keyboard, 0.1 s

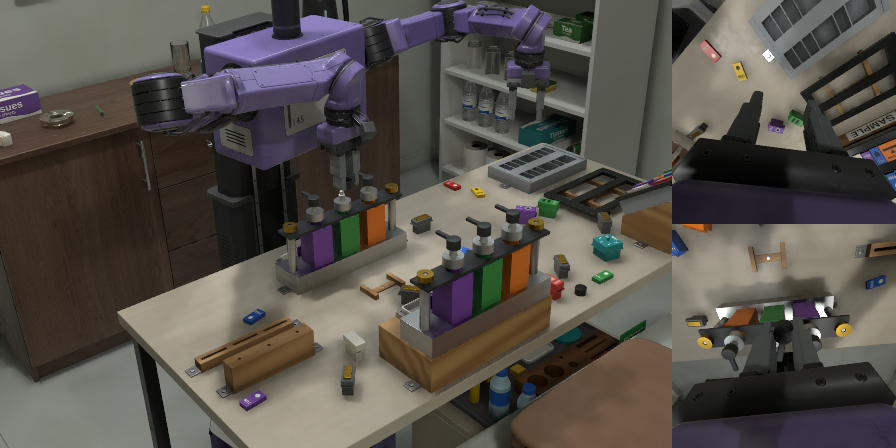R -12 699 1484, 0 100 -1, -75 0 -66, 23. L 414 725 1866, 0 100 0, 98 0 -18, 50. Base. Camera 926, -2 47 88, 100 5 0

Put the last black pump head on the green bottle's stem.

R> a3 f1 w11 q3 x23
